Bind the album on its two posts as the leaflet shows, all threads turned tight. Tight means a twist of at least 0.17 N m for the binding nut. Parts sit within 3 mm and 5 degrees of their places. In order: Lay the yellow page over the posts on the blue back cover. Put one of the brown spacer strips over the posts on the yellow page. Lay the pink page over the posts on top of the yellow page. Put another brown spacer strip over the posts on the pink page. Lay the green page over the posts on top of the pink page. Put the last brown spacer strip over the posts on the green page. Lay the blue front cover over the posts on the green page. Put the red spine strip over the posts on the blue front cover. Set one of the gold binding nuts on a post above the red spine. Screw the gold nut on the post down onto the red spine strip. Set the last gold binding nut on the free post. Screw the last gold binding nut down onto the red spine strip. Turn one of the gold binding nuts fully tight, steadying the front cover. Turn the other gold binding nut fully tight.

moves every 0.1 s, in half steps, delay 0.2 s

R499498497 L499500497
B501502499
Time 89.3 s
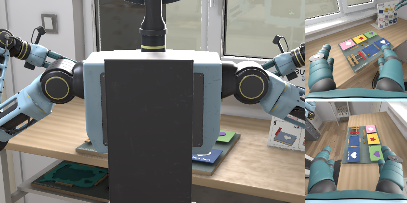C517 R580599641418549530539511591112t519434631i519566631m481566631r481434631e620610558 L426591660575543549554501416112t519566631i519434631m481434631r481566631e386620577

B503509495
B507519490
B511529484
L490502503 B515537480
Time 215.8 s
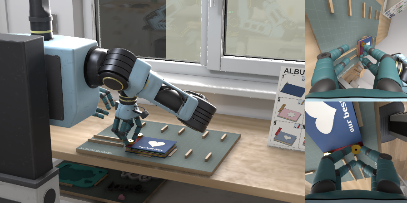C517 R477659665495600506420499441018t518483630i519517631m481507628r481493627e530619607 L456644700572562470555422471031t519523631i519476631m481476631r481524631e343614696

R520498499501642498500
R519498497500636500500
R513498495500598500500
R508500497500556500500
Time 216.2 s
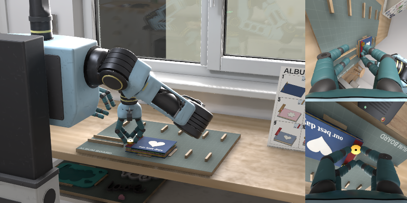C517 R480659666501600507401500516018t518482630i519517631m481507628r481493627e527623606 L456644700573562470555422471031t519523631i519476631m481476631r481524631e343614696

hold
R501498498
hold
hold
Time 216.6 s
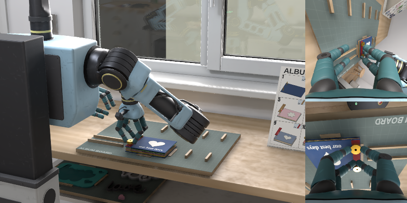C517 R481659666504600507412500548018t518482630i519517631m481507628r481493627e525625605 L456644700573562470555422471031t519523631i519476631m481476631r481524631e343614696

Rt500504499i500493498m500499500r500501500
R498498499500492500500t500501500i500499500m500499500r500499500
R492498499500452500500t500498500i500502500m500502500r500498500
R487498501500408500500t500496500i500504500m500504500r500496500
R480500501501374498500t500494499i500506499m500511501r500491501
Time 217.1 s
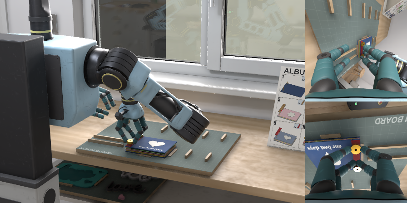C517 R481659666503600507409500542021t518481631i519518631m481507628r481492628e526625605 L456644700573562470555422471031t519523631i519476631m481476631r481524631e343614696

R478500500501358498500t500494500m500512502r500489502
R479500494500352500500t500498501i500503500m500511503r500489503
R479498489500350500500m500508502r500492502
R483498484500350500500r500495502
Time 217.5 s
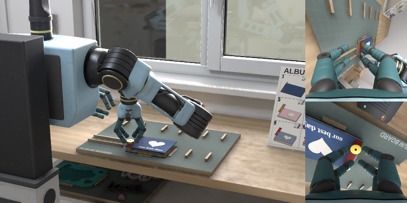C517 R478659666499600508402501480031t518475630i519523631m481516629r481484629e529620607 L456644700573562470555422471031t519523631i519476631m481476631r481524631e343614696

R483498482500352500500t500501500m500503501r500497501
R489500480500352500500
R492500477500352500500
R496500477500350500500m500501500r500499500
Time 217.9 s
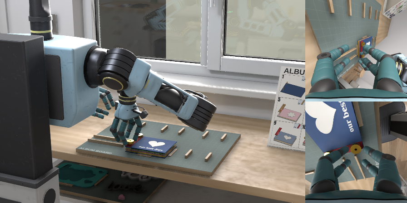C517 R475659664494600504449500414031t518476631i519524631m481522631r481478631e532615608 L456644700573562470555422471031t519523631i519476631m481476631r481524631e343614696

R501498477500350500500
R507498477498350499500
R511498479498350499500
R514500482498350499500
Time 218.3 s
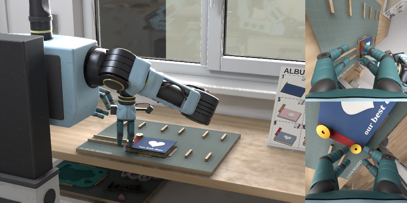C517 R475659660493600498530500404031t518476631i519524631m481523631r481477631e534611609 L456644700573562470555422471031t519523631i519476631m481476631r481524631e343614696

R517500485500350500500
R520500489500352500500
R520498493500352500500
R522498498500352500500
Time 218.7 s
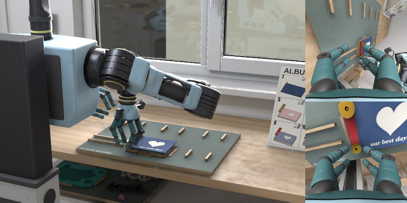C517 R478659657498600493595500468031t518476631i519524631m481524631r481477631e535608610 L456644700573562470555422471031t519523631i519476631m481476631r481524631e343614696

R521498502498350499500
R519500508498350499500
R517498511500350500500
R513498516500350500500
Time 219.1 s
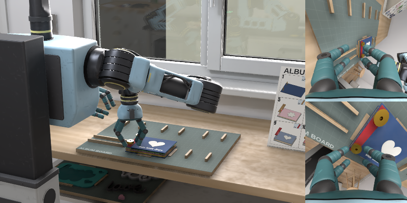C517 R481659657503600493592500539031t518476631i519524631m481524631r481477631e537604611 L456644700573562470555422471031t519523631i519476631m481476631r481524631e343614696

R510498517500350500500
R507500520500350500500
R502500520500350500500
R498500521501350498500
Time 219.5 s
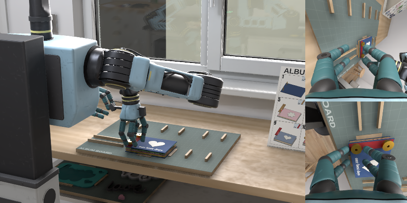C517 R483659660507600497532500595031t518476631i519524631m481524631r481477631e538601613 L456644700573562470555422471031t519523631i519476631m481476631r481524631e342614696

R495498517501358498500
R493498512501398498500
R496498505500442500500
hold
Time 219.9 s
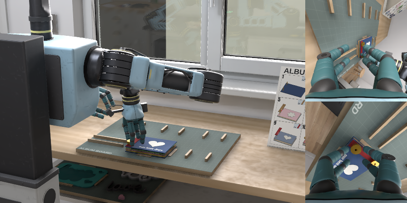C517 R483659664507600504453500588031t518476631i519524631m481524631r481477631e538598614 L456644700573562470555422471031t519523631i519476631m481476631r481524631e342614696

hold
hold
hold
R498500499500502500500t500506500i500495500m500495500r500505500
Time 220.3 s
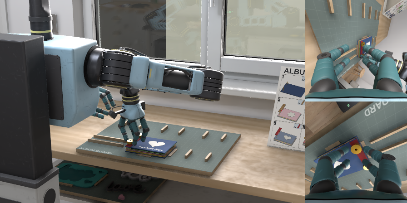C517 R483659664506600505439500579031t518476631i519524631m481524631r481477631e538597614 L456644700573562470555422471031t519523631i519476631m481476631r481524631e342614696

R501500498500510500500
R503500493500548500500i500495500m500495500
R505500487500592500500t500501500i500495500m500495500r500505500
R504500480500626500500t500503499i500496499m500497499r500503499
R503500477500642500500t500507497i500492497m500493497r500507497
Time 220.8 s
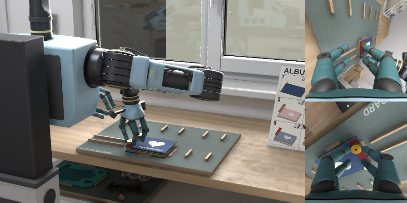C517 R483659664507600504450500587022t518481632i519520631m481519631r481481631e538598613 L456644700573562470555422471031t519523631i519476631m481476631r481524631e342614696

R499500476500648500500t500510496i500488495m500489495r500511495
R494500478500650500500t500509497r500509496
R489500478500650500500i500488496m500493498r500507498
R486500481500650500500i500488496
